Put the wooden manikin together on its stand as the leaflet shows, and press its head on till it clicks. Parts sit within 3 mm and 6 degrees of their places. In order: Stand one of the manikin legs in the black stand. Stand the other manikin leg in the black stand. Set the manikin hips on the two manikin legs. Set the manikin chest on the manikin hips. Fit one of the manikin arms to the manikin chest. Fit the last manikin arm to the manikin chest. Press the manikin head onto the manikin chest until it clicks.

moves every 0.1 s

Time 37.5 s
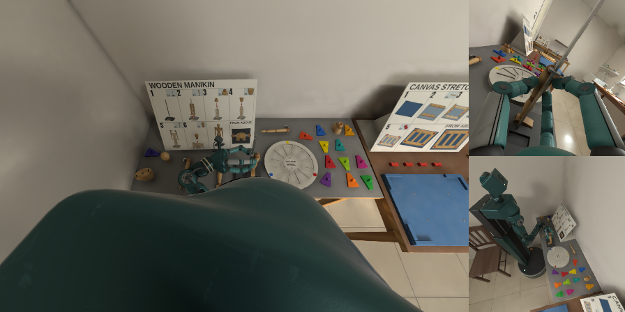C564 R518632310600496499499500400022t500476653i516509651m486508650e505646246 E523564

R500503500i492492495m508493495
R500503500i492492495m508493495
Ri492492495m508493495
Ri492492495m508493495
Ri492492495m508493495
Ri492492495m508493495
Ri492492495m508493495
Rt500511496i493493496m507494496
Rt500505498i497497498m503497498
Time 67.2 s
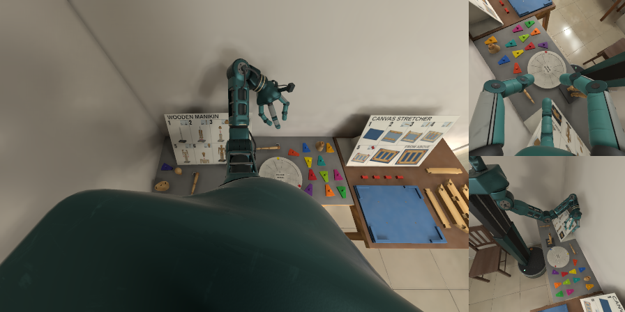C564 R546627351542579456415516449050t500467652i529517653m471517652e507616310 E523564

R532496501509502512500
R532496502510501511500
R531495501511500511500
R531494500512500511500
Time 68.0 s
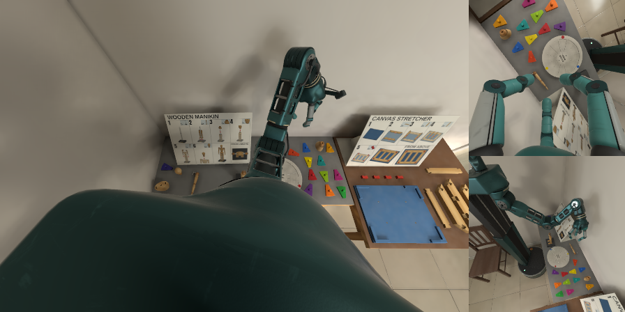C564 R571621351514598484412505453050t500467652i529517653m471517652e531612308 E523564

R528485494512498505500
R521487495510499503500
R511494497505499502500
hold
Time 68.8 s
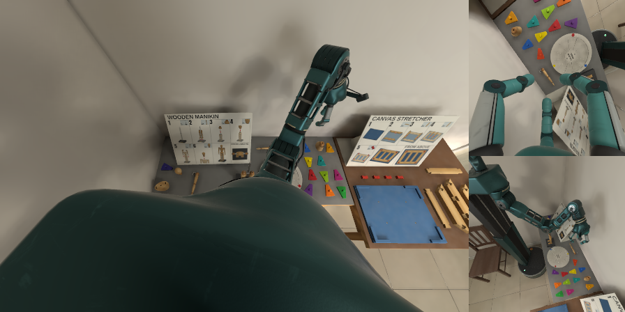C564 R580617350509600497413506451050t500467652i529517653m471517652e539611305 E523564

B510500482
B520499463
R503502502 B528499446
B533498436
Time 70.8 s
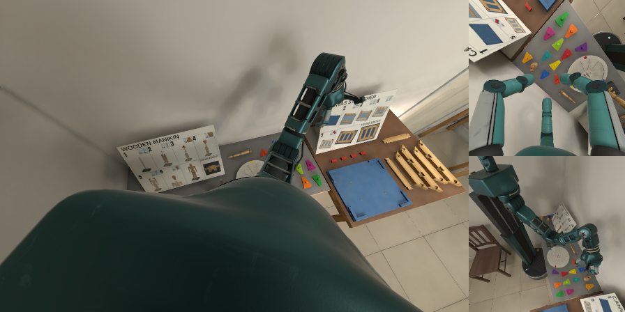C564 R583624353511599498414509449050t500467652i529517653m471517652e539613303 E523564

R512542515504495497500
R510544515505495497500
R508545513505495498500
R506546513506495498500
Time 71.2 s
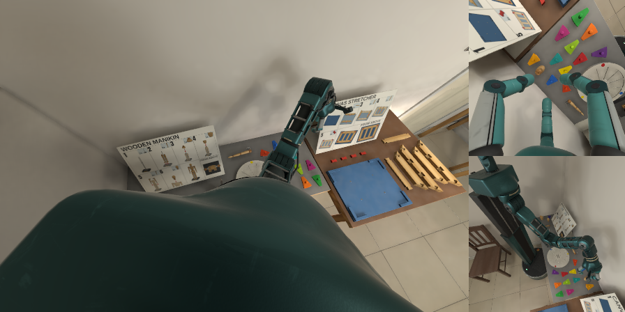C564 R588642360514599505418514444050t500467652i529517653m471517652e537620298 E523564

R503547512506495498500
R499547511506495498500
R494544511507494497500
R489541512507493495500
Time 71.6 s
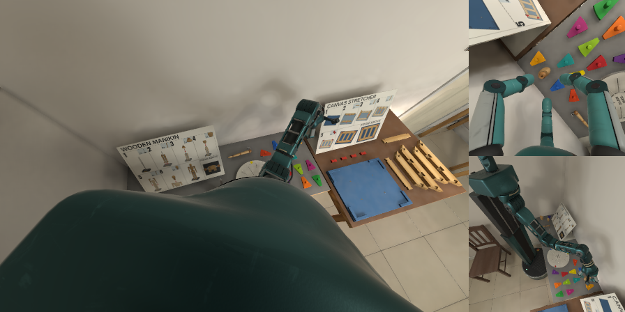C564 R588661365516598514423521439050t500467652i529517653m471517652e533627291 E523564

R484538512507491493500
R482534512507490492500
R480531510507490492500
R481527509506491493500
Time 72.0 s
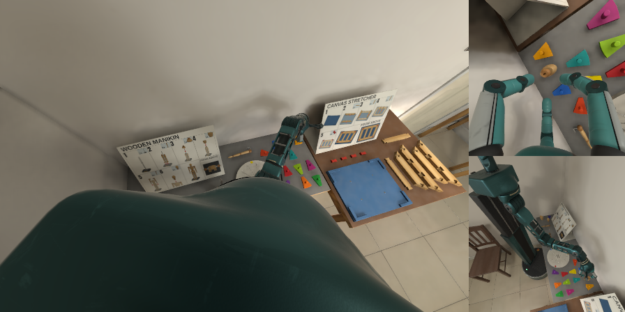C564 R581675370523594525435534433050t500467652i529517653m471517652e527633285 E523564

R489524507504494496500
R498519506
R503512504
R502505503
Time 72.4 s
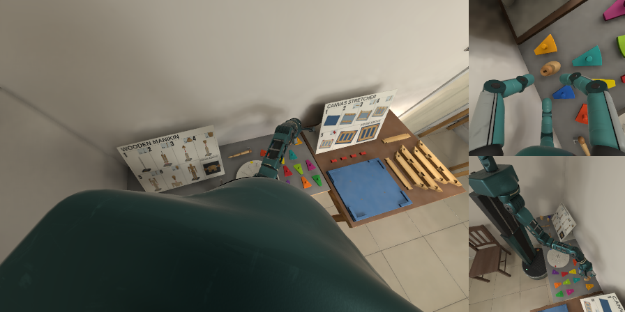C564 R579683373525592530440539430050t500467652i529517653m471517652e525634284 E523564

R501502501
hold
hold
hold
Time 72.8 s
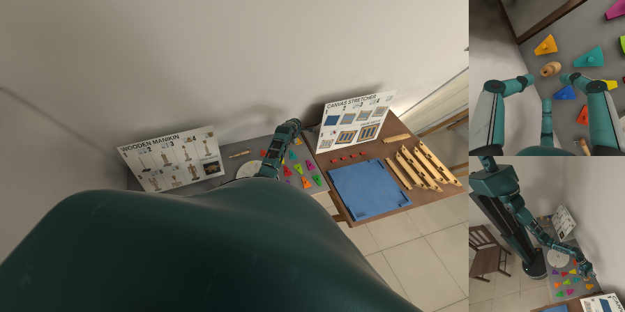C564 R579684373525592530440539431050t500467652i529517653m471517652e525634284 E523564

hold
R504510503
R509520506500501500500
R510525508500502500500
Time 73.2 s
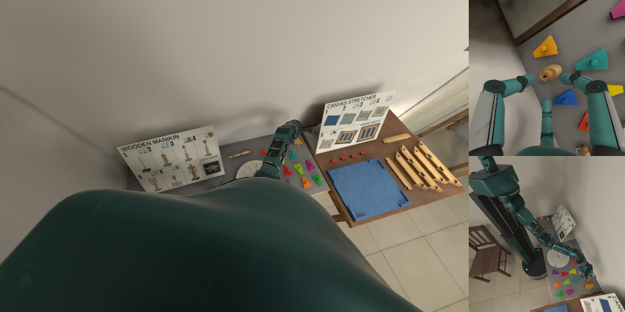C564 R581689375526592529439539431050t500467652i529517653m471517652e527632287 E523564

R509525509t500502500i498499500m502499500
R507522507t500503500i495497499m504498499
R505516505t500501500i498499500m501499500
R502508502t500503499i495497499m504498499
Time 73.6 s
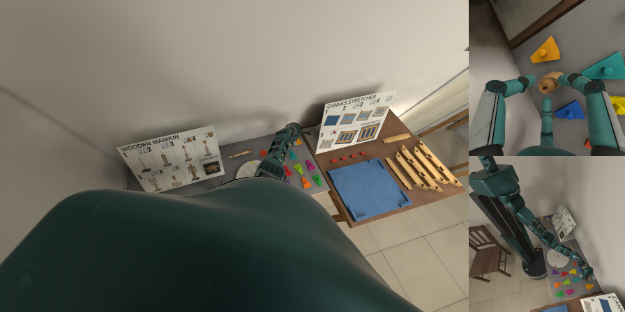C564 R584697377526592529439539431044t500469652i526515652m473515652e530626293 E523564

R500502501t500499500i501501500m499500500
hold
Rt500501501i499499501m501500501
Rt500504501i496498501m503498501
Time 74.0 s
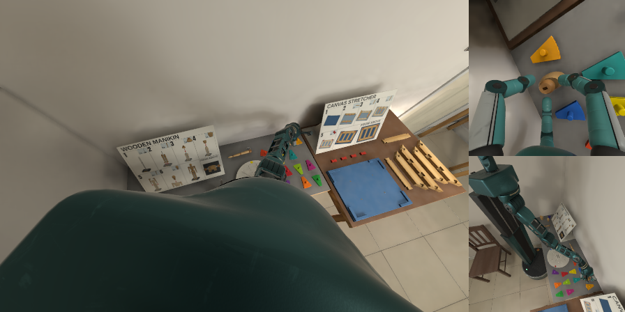C564 R584697378526592529439539432044t500470652i526515653m474515652e531626294 E523564

Ri496498500
Rt500505500i495497500m504497500
Rt500506500i495497500m505497500
Rt500506500i495497500m505497500
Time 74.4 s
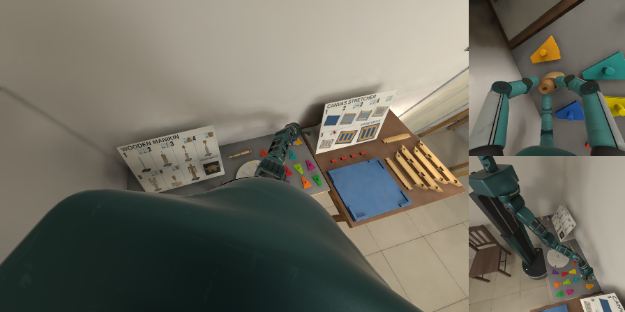C564 R584697378526592529439539432031t500476653i520512653m479512653e531626294 E523564

Rt500506500i500500499m505497500
Rt500506500m505497500
Rt500504500i502501500m505497500
Rt500504498i495497499m504498498
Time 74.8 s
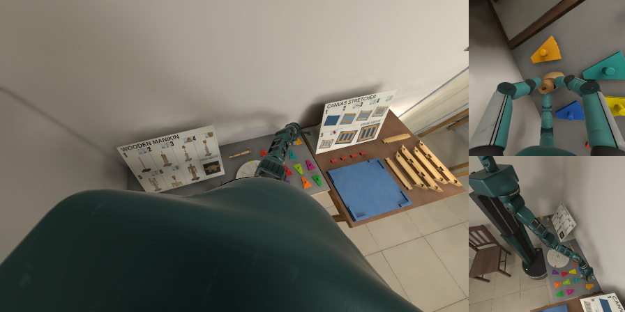C564 R584697378526592529439539432026t500480654i521512652m482510654e531626294 E523564

Rt500508496i488493496m510494494
Rt500513493i483490492m516491490
Rt500513493m517490490
R500496500t500511495i490494495m514492493
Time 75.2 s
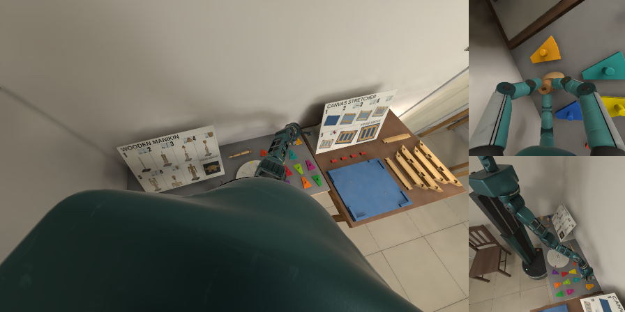C564 R584697377526592529438539432021t500481652i515509651m483510652e531626294 E523564

R500491500t500509496i492496496m511493494
R500484500
R500479500
R500478500
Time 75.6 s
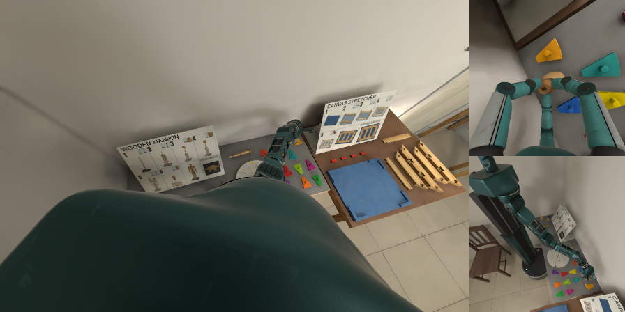C564 R584691378526592529439539432021t500481652i516509651m483510652e530628292 E523564

R499481500
R500485500
R500490500
hold
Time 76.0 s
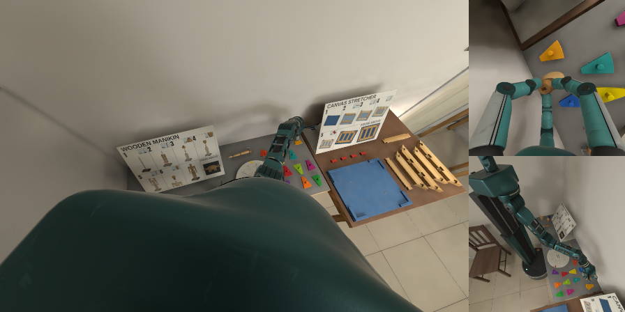C564 R584685377526592529439539432021t500481652i516509651m483510652e529629290 E523564

Rm510492494
Rm510492494
Rm510492494
R500500498500501501500m510492494
R501500489500505506500m510492494
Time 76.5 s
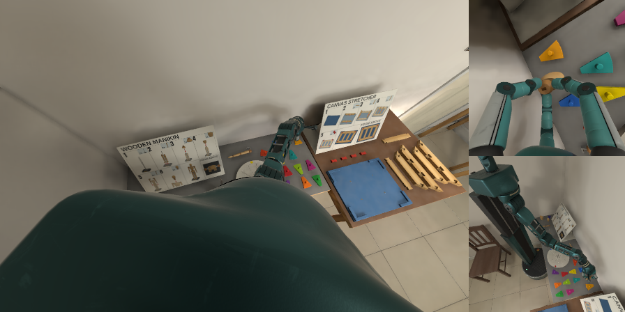C564 R584685377525592529437538432021t500481652i516509651m483510652e529629290 E523564

R502501478501510511500m510492494
R506501470501511514500m510492494
R508500467500510514500m510492495
R506499478m510492495
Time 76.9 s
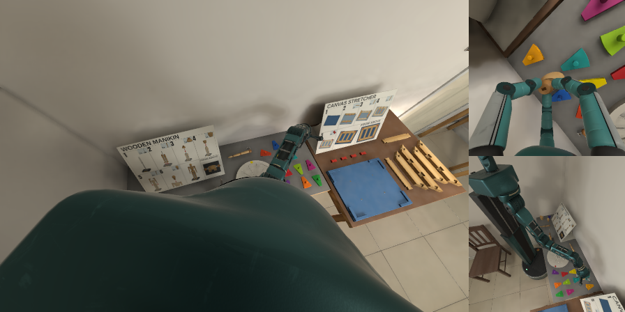C564 R586685365512596527422526443021t500481652i516509651m483510652e530633284 E523564

R502500491499502503500m510492495
Rm510491494
Rm510491494
Rm510491494
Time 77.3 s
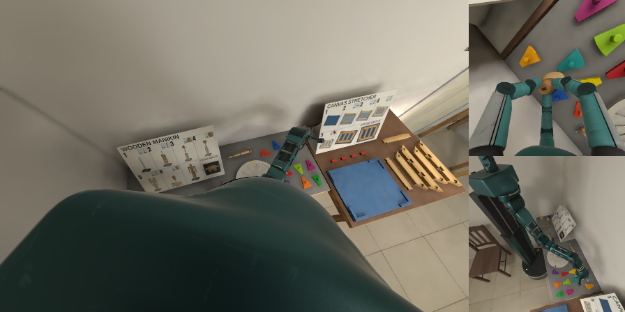C564 R586686364511596526422525443021t500481652i516509651m483510652e530633282 E523564

Rm510491494
R500498500m510491494
R500492500m510491494e500492500
R500484501m510491494e500483500
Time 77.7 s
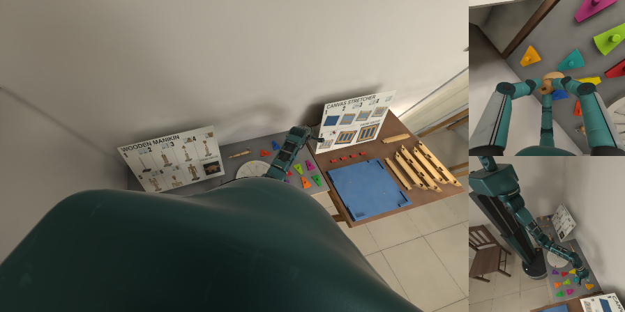C564 R586685364511596526422525443021t500481652i516509651m483510652e530634283 E523564

R500476501m510491494e500478500
R499473500m510491494e500479500
R499474499m510491495e500479499
R500478499m510491495e500478499
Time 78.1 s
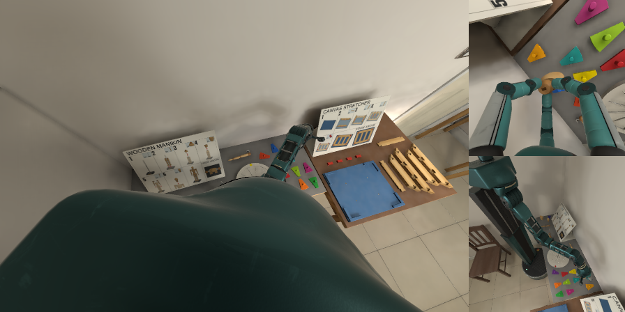C564 R586684364511596527422525443021t500481652i516509651m483510652e530633283 E523564

R500479500i493496497m510490495e501478500
R500479500t499509496m510490494e501478500
R500482500t499509496m510490494e500478500
R500489500t499509496m510490494e500482500
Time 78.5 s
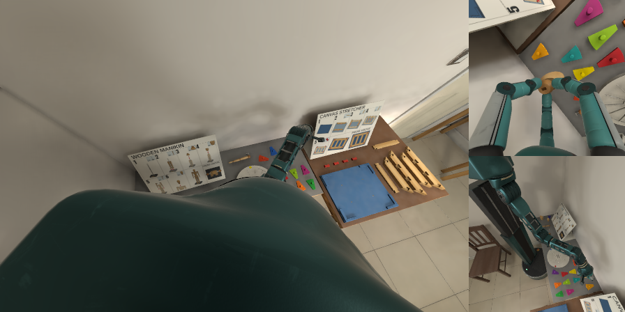C564 R586685364511596526422525443021t500481652i516509651m483510652e530634283 E523564

Rt499509496m510490494
Rt499509496m510490494
Rt499509496m510490494
Rt499509496m510490494
R500499500t499509496m510490494
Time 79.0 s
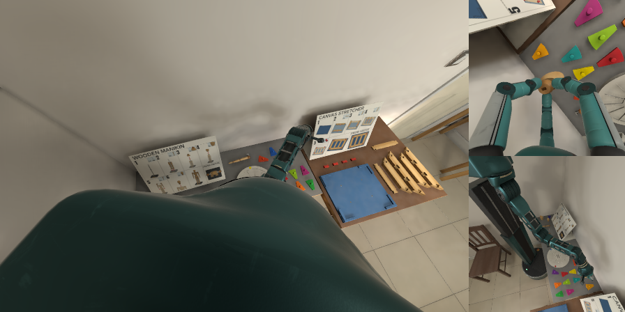C564 R586686364511596526422525443021t500481652i516509651m483510652e530633283 E523564

Rt499509496m510490494 B498500500
Rt499509496m510490494 B490500500
Rt499509496m510490494 B477500499
Rt499509496m510490494 B463500494
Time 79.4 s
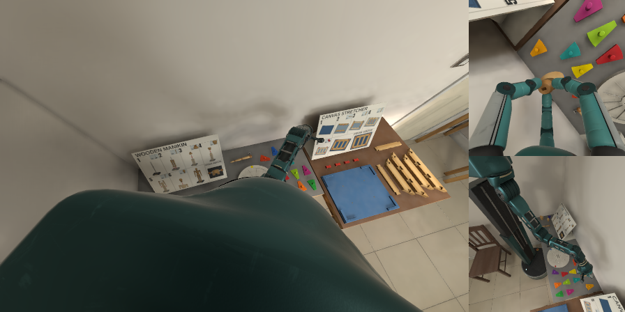C564 R585686363511596526422524443021t500481652i516509651m483510652e529633281 E523564

Rt499509496m510489494 B452501488
Rt499509496m510489494 B443502487
Rt499509496m510489494 B437502488
Rt499509496m510489494 B434503491
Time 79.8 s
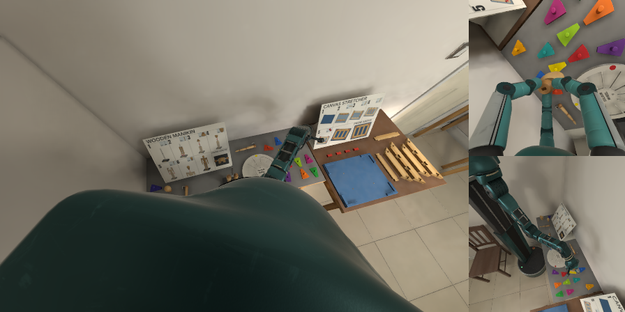C564 R586686364511596526422525443021t500481652i516509651m483510652e529633280 E523564

Rt499510496i494496497m510489494 B434503493
Rt499510496m510489494 B436503495
Rt499510496m510489494 B442502498
Rt499510496m510489494 B451502500
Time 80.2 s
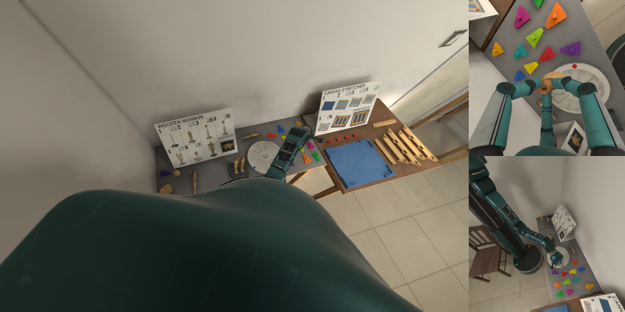C564 R586685364511596527422525443021t500481652i516509651m483510652e531633283 E523564

Rt499510496m510489494 B461502501
Rt499510495m510489493 B474502501
Rt499510495m510489493 B488502502
Rt499510495m510489493
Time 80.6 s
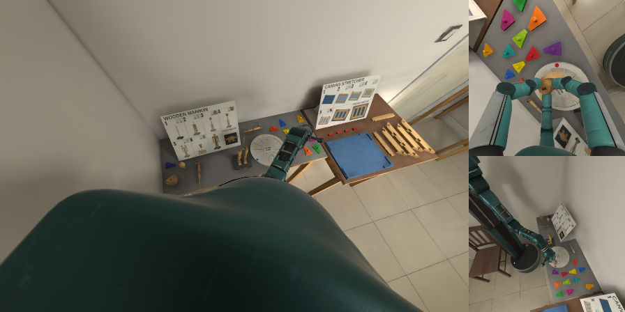C563 R586685365511596527422525443021t500481652i516509651m483510652e531633284 E523564

Rt499510496m510489494
Rt499510496m510489494
Rt499510496m510489494
Rt499510495m510489493
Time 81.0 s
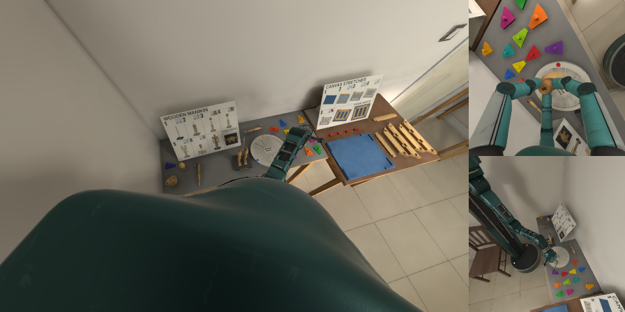C564 R586686364511596526422525443021t500481652i516509651m483510652e530633282 E523564

Rt499510495m510489493
Rt499510495m510489493
Rt499510496m510489494
Rt499510496m510489494
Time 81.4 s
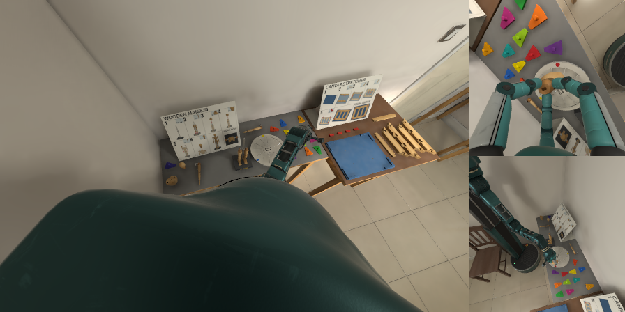C564 R586686364511596526422525443021t500481652i516509651m483510652e530633283 E523564

Rt499510496m510489494
R496498502502502503500t499510496m510489494 B500500500
R488495508507508510500t499510496m510489494
R480492515512513517500t499510496m510489494
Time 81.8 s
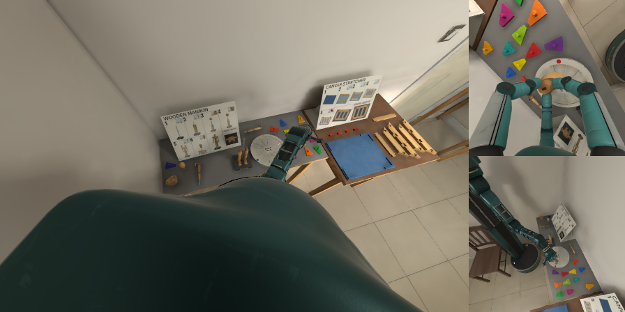C564 R584685366507595530418522448021t500481652i516509651m483510652e530633283 E523564

R475489520515518523500t499510496m510489494
R473486523517520526500t499510496m510489494
R474483524517522527500t499510496m510489494
R477481522516522527500t499510496m510489494
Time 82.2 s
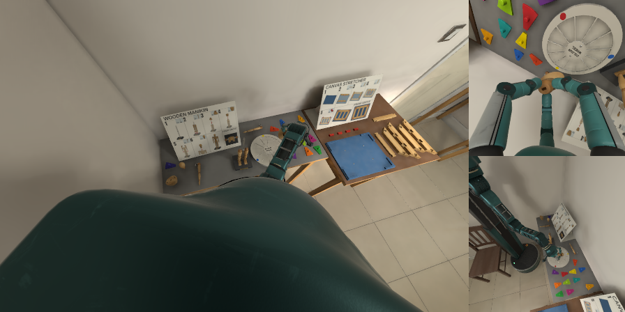C564 R572679375486584552403499476021t500481652i516509651m483510652e529633284 E523564

R480478522516523527500t499510495m510489494
R483477521515523527500t499510495m510489494
R486477520514523527500t499510495m510489494
R489477518513523527500t499510496m510489494
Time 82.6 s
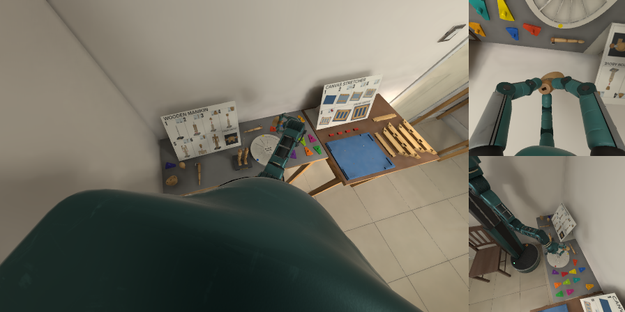C564 R565669385479563575407464504021t500481652i516509651m483510652e529632285 E523564

R492477516512524527500t499510496m510489494
R495478514511524526500t499510496m510489494
R497479512510524526500t499510496m510489494
R500480510509524526500t499510496m510489494
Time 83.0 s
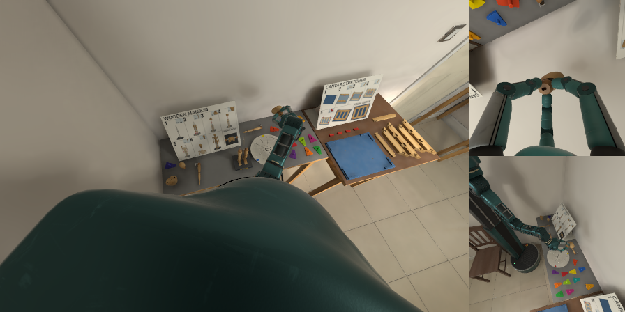C564 R562660391488543589432430524021t500481652i516509651m483510652e527632286 E523564

R502482508509524526500t499510495i493496496m510488493
R503484506508524525500t499512494i491495495m512487492
R503487503507524525500t499513494i489494494m513486491
R504488501506524525500t499513494m514486491
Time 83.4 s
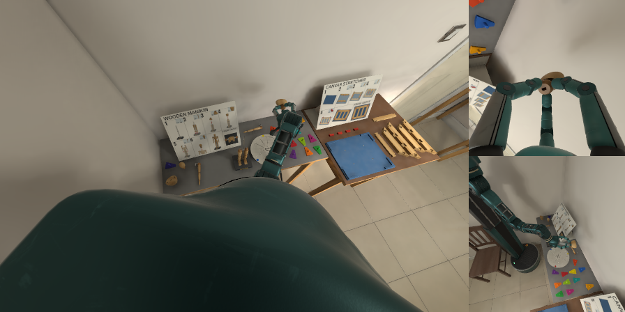C564 R564653394507531595472409531021t500481652i516509651m483510652e527632286 E523564

R505490498506524525500t499513494m514486491
R505490497506524524500t499513494m514486491
R504491495506524525500t499511495i491495496m512486492
R503492493506524525500t499512494i490494495m513486491
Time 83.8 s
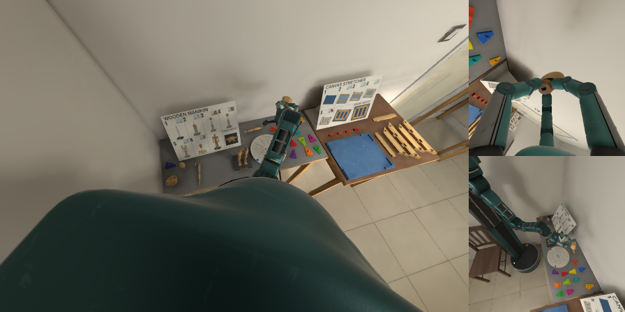C564 R566648393529529591516405525021t500481652i516509651m483510652e526632287 E523564

R501493491506523525500t499513494m514485491
R499493490506522526500t499513494m514485491
R497494489506522527500t499513494m514485491
R495495488505522527500t499512495m514485491
